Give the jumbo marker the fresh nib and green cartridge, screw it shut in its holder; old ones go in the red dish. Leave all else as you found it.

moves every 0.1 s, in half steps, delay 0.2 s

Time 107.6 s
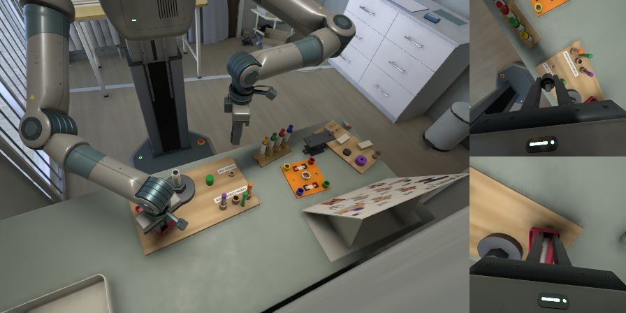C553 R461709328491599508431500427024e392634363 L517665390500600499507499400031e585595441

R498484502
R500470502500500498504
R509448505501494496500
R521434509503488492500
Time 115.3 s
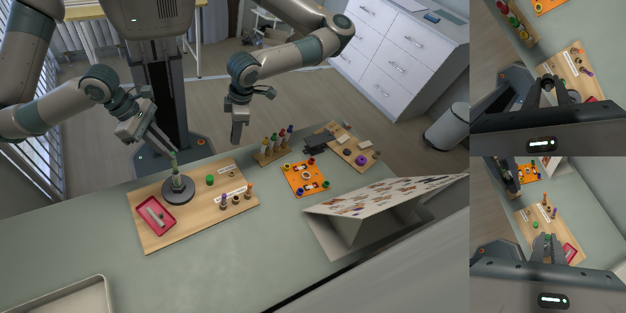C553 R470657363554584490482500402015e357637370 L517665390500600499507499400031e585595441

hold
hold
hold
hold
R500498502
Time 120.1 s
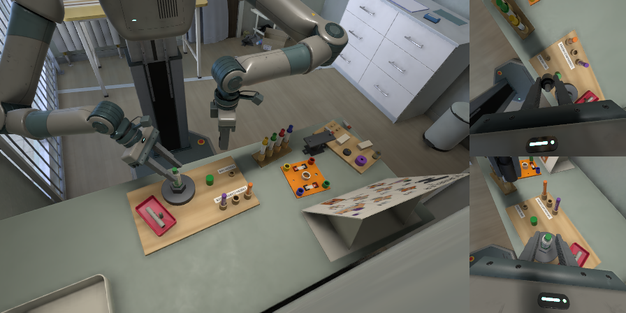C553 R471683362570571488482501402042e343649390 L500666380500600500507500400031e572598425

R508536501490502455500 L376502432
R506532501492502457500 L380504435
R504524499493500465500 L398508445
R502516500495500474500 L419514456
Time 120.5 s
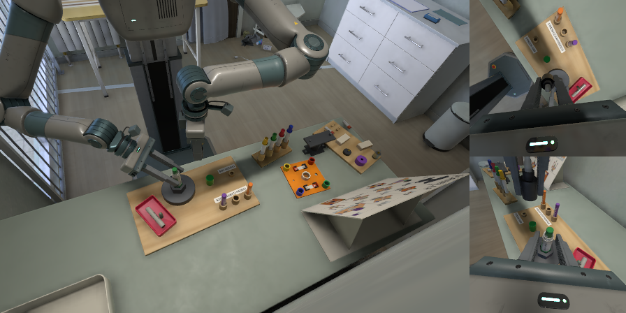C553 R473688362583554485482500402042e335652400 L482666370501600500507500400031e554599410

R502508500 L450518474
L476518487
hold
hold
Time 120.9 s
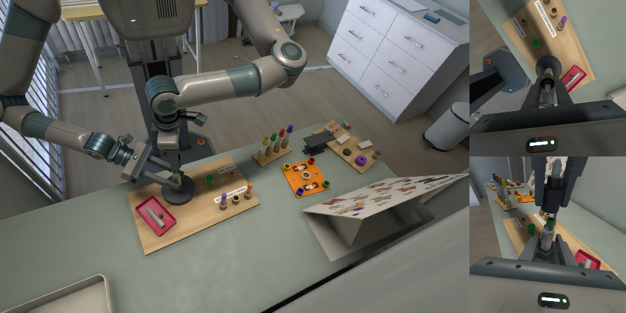C553 R473691362590541484482500402042e333651401 L469669363501600500507500400031e543601404

hold
R501498504500500500460
R500498502500500500460
R501498504500500500467
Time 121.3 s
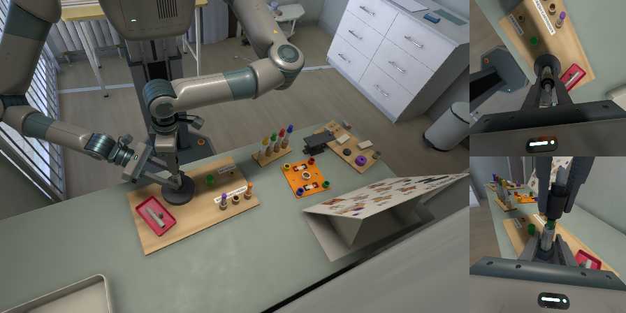C553 R473691362590541483482500402034e333651402 L469670363500600499507499400031e543601404

hold
hold
hold
L501502504
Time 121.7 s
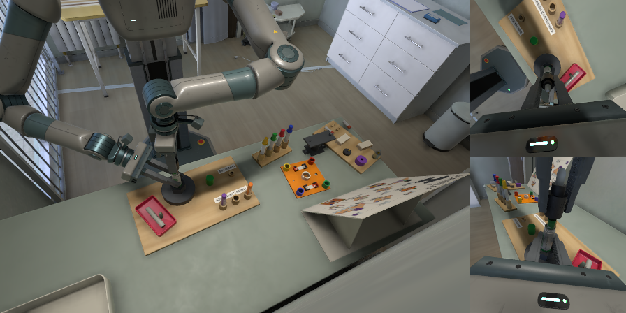C553 R473691362590541484482500402025e333651402 L469670363500600499507499400031e543601404

L501506504
L501514506
L501520506
L501528504500506500500
L502530502500512500500
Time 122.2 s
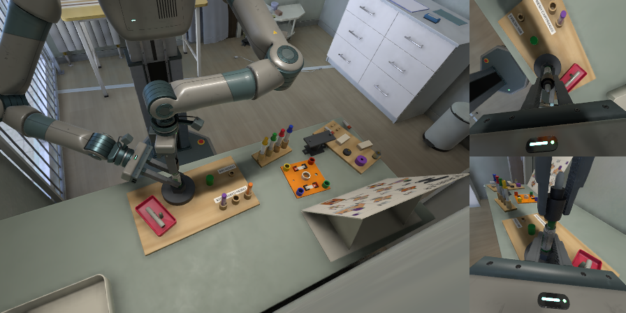C553 R473691362590541483482500402025e333651402 L469672363500600500507500400031e543602405

L502528502500520500500
L501524504500526500500
L501518504500526500500
L500510502500522500500
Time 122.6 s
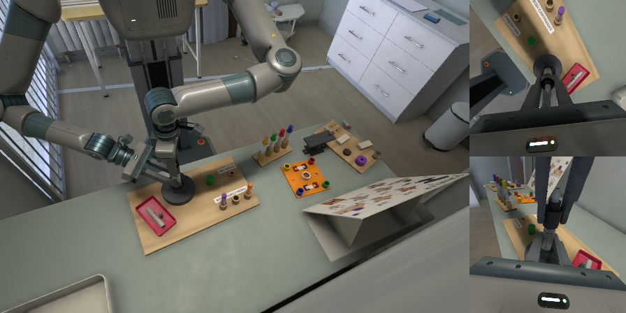C553 R473691362590541483482500402025e333651402 L469677363500600500498500400031e543604405

L501508504
R502498500
hold
hold
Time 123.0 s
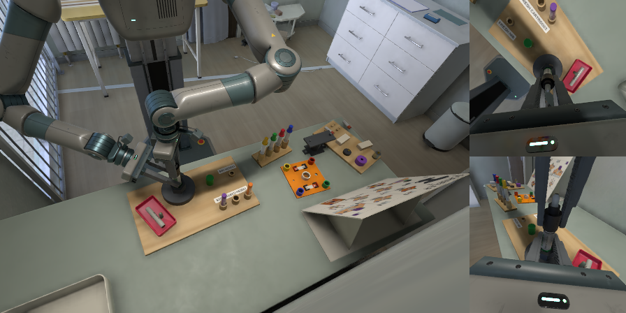C553 R473691362590541483482500402025e333652402 L469677363500600500489500401031e542604405

L501504504498546500500
L501504504498592500500
L501504504500632500500
L501504504500646500500e503462490
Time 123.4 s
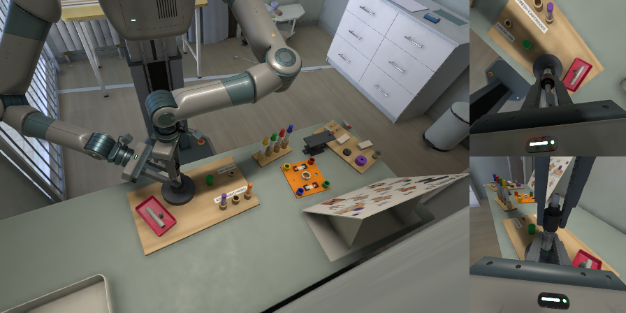C553 R473691362590541483482500402025e333652402 L469678363500600500462500408031e543603405

L500504502500650500500
L501504504498650500500
L501504504498650500500
L499504504498650500500
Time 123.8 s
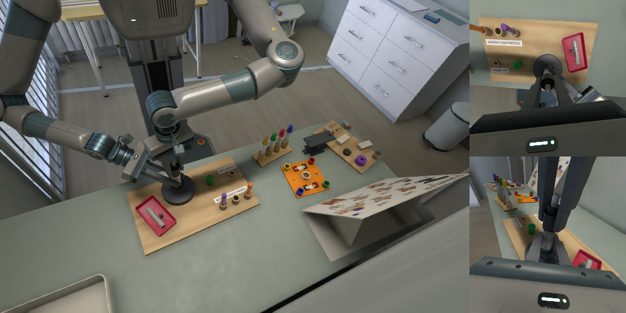C553 R473691362590541483482500402025e333652402 L469678363500600500410500455031e543597403

L499504504500650502500
L499504504500650502500
L501504504500650502500
L499504504500652502500
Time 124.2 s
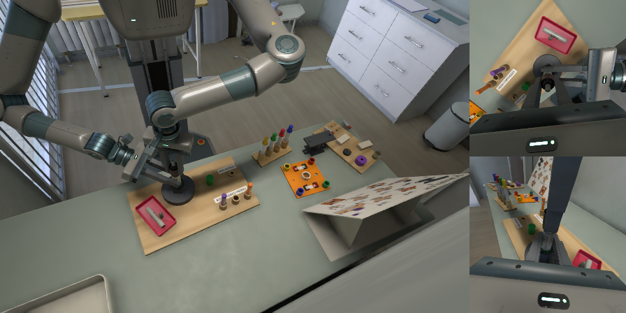C553 R473691362590541483482500402025e333652402 L469678363500600500407500536031e542593402

L499504504500652502500
L499504504500650502500
L501504504500650502500
L501504504500650502500e495482495
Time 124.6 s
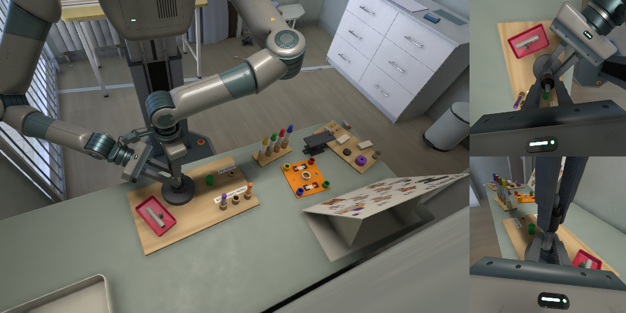C553 R473691362590541484482500402025e333651402 L469678363500600500463500593031e542589401

L501504504500652502500
L501504504500650502500
L501506504500650500500
L501506504500650500500
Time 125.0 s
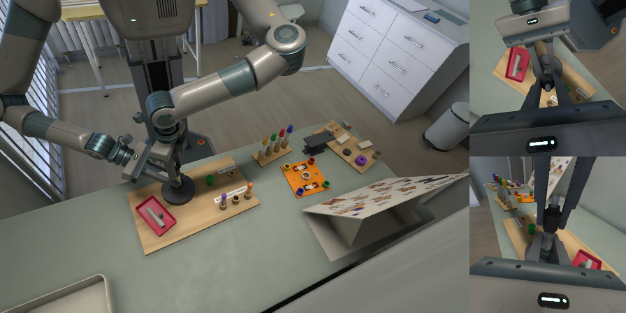C553 R473691362590541484482500402025e333652402 L469678363500600500553500585031e541586400

L501506504502652500500
L501506504502652500500
L501506504502650500500
L501506504500650500500
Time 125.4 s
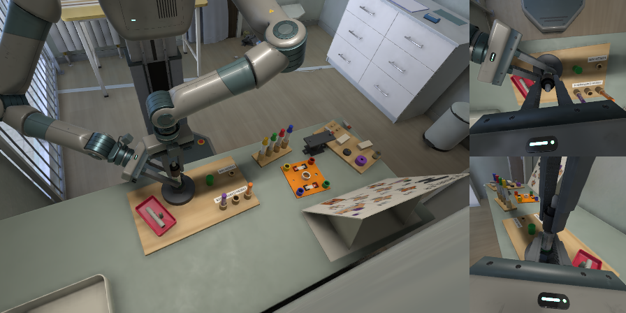C553 R473691362590541484482500402025e333651402 L469678363500600500596500528031e541584399

L501506504500650500500e489486493
L501506504500644500500
L501506504500606500500
hold
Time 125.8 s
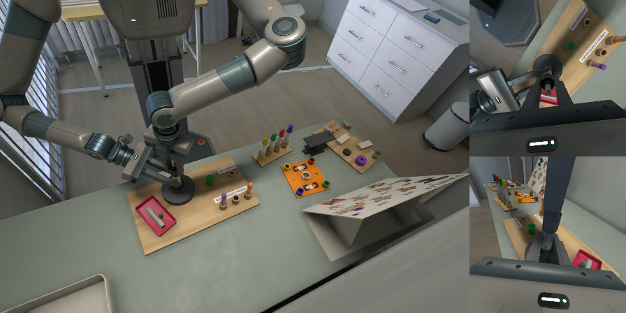C553 R473691362590541484482500402025e333651402 L469678363500600500581500442031e540581399

hold
hold
hold
hold
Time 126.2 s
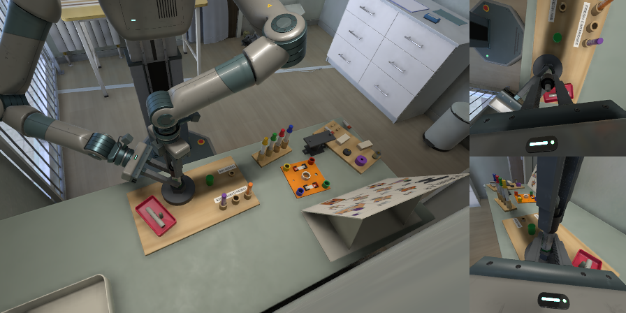C553 R473691362590541484482500402025e333651402 L469678363500600500570500429031e540580399

L500498502
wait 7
L500498502500500500512
hold
hold
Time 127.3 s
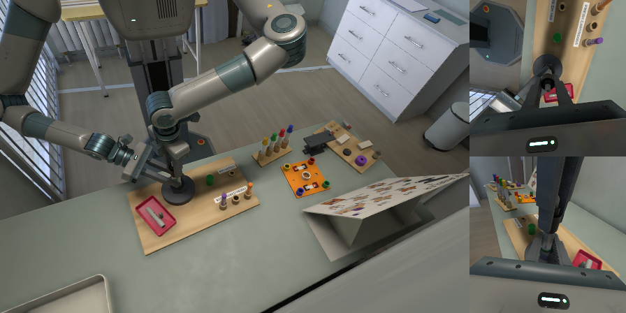C553 R473691362590541484482500402025e333651401 L469678363500600500570500429036e540580399

hold
L503500504500490500500
L503502504500450500500
L501504506500406500500
L501504504500372500500
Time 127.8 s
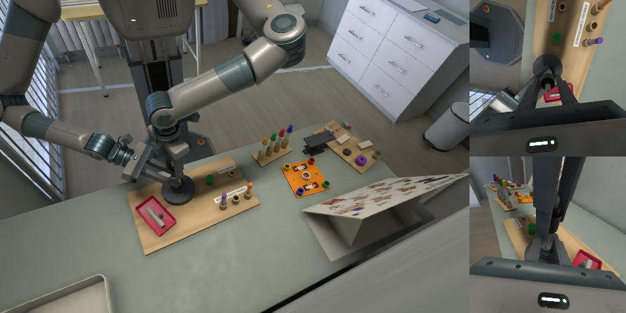C553 R473691362590541484482501402025e333651401 L469678363500600500572500431043e540580399

L501502504500356500500
L502500502500352500500
L500498502500350500500
L500498502500350500500
